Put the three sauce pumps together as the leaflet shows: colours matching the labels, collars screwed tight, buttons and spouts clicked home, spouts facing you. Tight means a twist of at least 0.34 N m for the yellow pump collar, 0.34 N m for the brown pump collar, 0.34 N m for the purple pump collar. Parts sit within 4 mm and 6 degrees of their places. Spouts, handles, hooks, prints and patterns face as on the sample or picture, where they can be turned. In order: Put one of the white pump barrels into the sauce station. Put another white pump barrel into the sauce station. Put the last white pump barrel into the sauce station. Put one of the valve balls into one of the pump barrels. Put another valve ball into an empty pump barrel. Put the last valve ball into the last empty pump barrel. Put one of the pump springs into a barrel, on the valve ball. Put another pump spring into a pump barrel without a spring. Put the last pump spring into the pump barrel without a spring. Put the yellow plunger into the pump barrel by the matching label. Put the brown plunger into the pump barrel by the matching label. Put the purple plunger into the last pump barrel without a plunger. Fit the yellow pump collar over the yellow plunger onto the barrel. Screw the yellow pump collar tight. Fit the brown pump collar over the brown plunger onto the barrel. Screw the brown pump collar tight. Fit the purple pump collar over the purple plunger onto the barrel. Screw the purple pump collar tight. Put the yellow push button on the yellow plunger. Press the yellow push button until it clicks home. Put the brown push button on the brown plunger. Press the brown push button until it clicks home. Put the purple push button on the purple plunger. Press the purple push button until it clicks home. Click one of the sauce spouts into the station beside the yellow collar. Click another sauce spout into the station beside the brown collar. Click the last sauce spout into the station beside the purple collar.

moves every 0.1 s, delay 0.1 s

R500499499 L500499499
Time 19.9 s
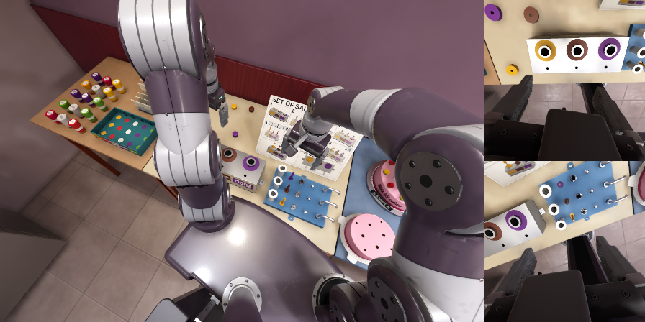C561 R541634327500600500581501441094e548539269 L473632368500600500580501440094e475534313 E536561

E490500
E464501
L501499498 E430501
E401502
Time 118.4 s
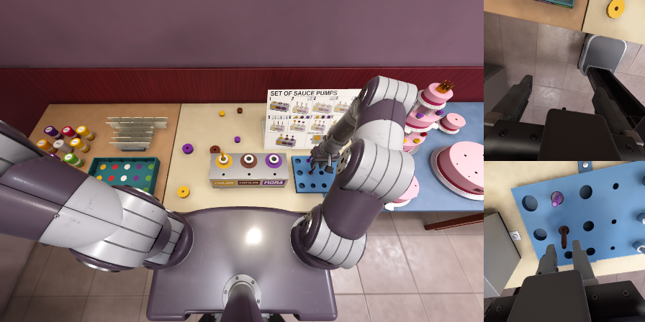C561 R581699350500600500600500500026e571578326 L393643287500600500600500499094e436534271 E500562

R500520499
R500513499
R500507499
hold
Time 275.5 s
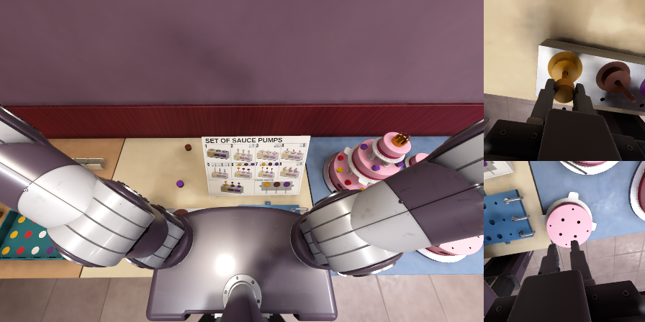C561 R601644285501600500600499499021e555536269 L409673292501600500600499499031e420548285 E500562

L500509500
L500512500
L499515500
hold
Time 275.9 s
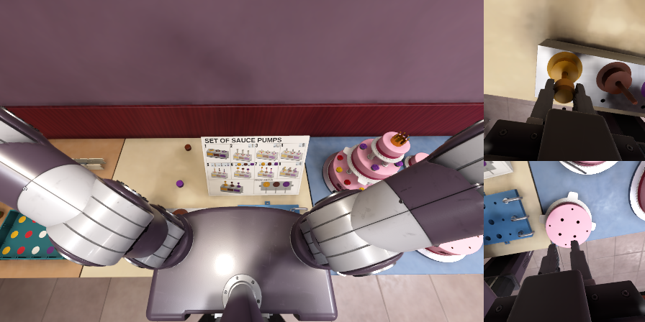C561 R600644285501600500600499499021e554536270 L408674293500600501600500499032e418549286 E500562

hold
L499511501
hold
hold
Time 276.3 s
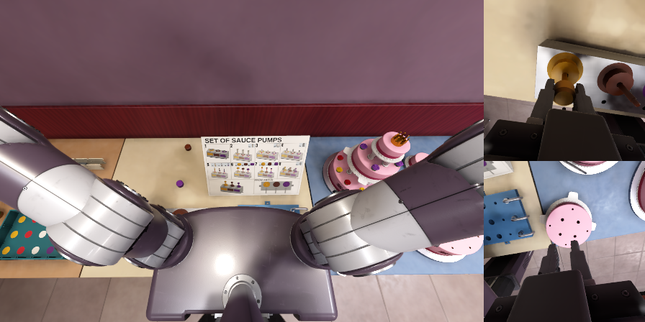C561 R600644285501600500600499499021e554536270 L408675293500600501600500499031e419550286 E500562

L500511500
L500512500
hold
L499511501
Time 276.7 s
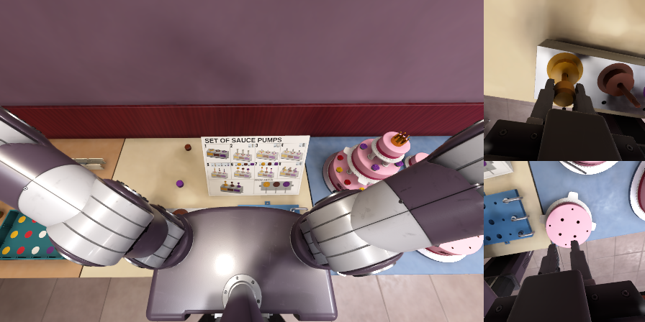C561 R600644285501600500600499499021e555536270 L408675293500600501600500499031e418550286 E500562

L499510501
hold
L499508501
L499504501
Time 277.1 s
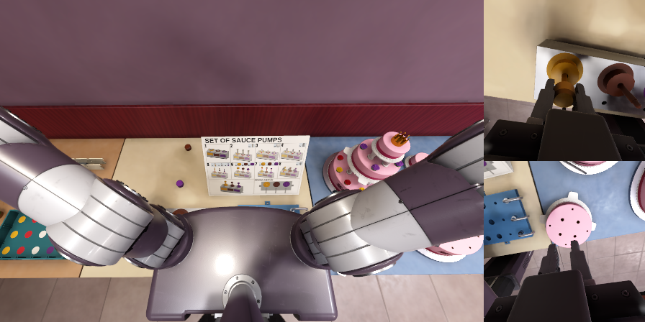C561 R600644285501600500600499499021e555536270 L408676293500600501600500499031e418550286 E500562

L499499500
L499494500
L500490500
L501492500
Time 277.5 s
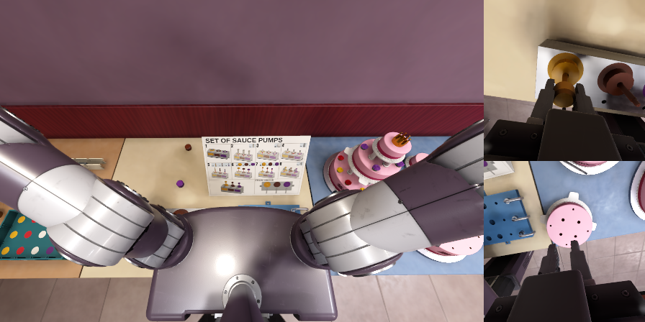C561 R601643285501600500600499499021e556536269 L409673292500600500600500499031e421548284 E500562

Re501501500 Le496497503
hold
hold
L499497501
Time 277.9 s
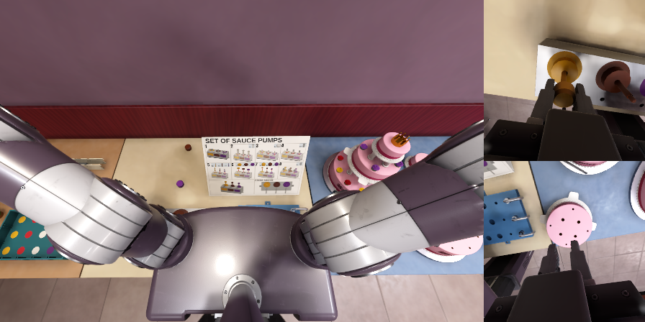C561 R601644285501600500600499499021e555536269 L409673292501600500600499499031e420548285 E500562

L500494500
L500495500
hold
hold
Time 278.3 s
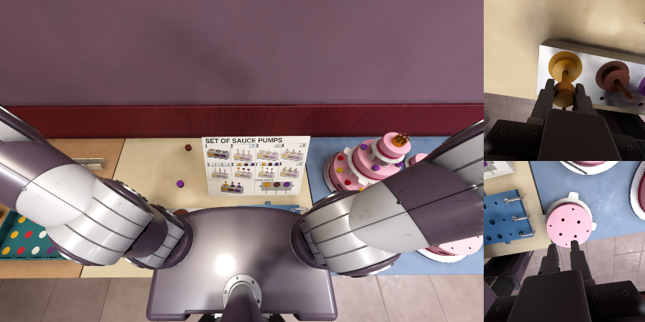C561 R601644285501600500600499499021e555536269 L409671293500600500600500499031e421546284 E500562

hold
hold
L501502500
L501505500
L500506500
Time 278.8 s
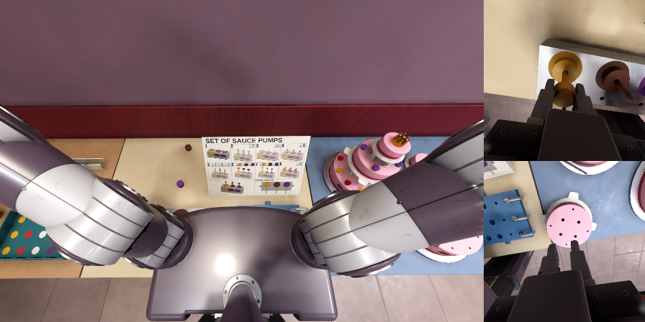C561 R601644285501600500600499499021e555536269 L409672292501600500600499499031e420547285 E500562

L499505500
L500503500
hold
L500500500
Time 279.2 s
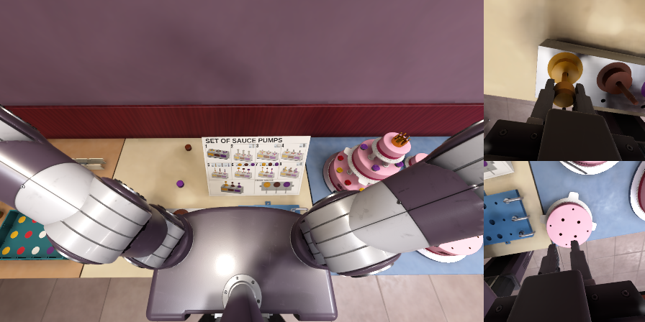C561 R601644285501600500600499499021e555536269 L409674292500600500600500499031e419549285 E500562

hold
L500500500
L500504500
L500507500500500500510
L500506500
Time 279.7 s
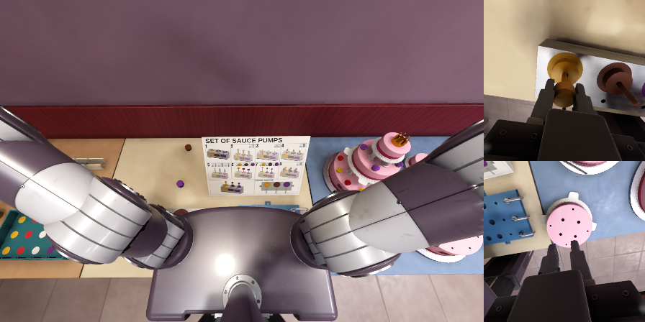C561 R601644285501600500600499499021e555536269 L409675292501600500600499499031e418550286 E500562

hold
hold
hold
hold
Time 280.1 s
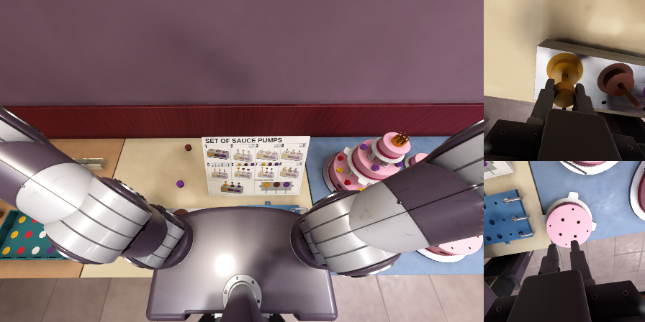C561 R601644285501600500600499499021e555536269 L409676292500600500600500499039e418551286 E500562

L500499501
L500490501
L500481500
L500478500
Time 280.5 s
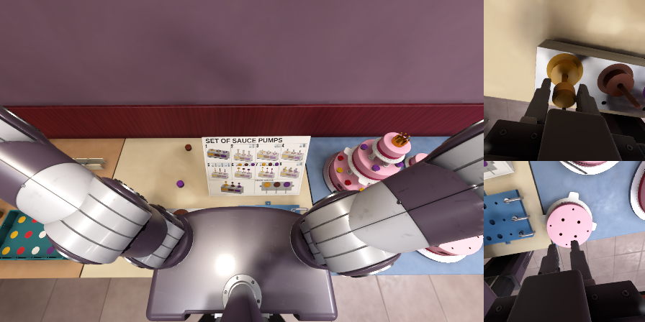C561 R601644285501600500600499499021e555536269 L409674293500600500600500499041e421547285 E500562

L500481500
L500489500
L500496500
hold
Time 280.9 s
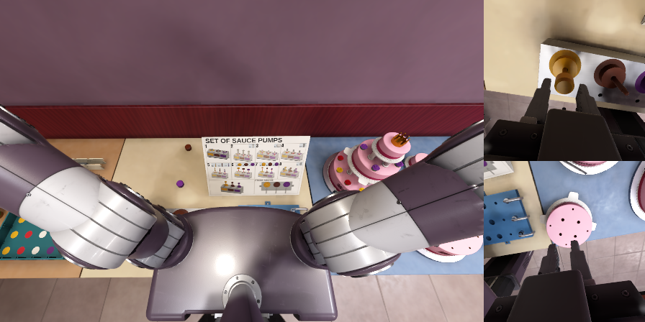C561 R601644285501600500600499499021e555536269 L409667293500600500600500499041e424543282 E500562

hold
L500500500500500500460
hold
hold
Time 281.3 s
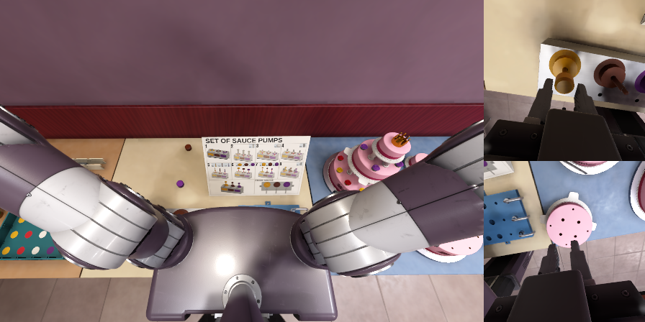C561 R601644285501600500600499499021e555536269 L409667292500600500600500499005e424543282 E500562

hold
hold
L500503500
L500507500
L500508500
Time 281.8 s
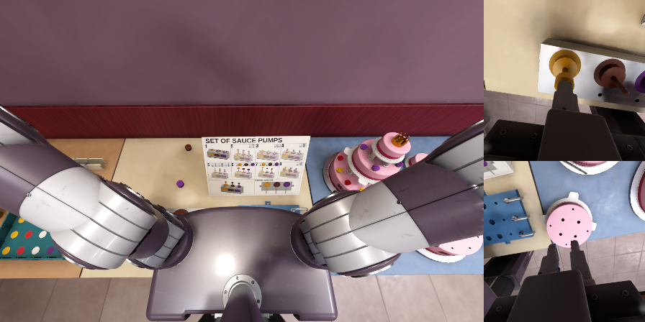C561 R601644285501600500600499499021e555536269 L409668292500600500600500499000e423544283 E500562

L500508500
L500511500
L500513500
hold
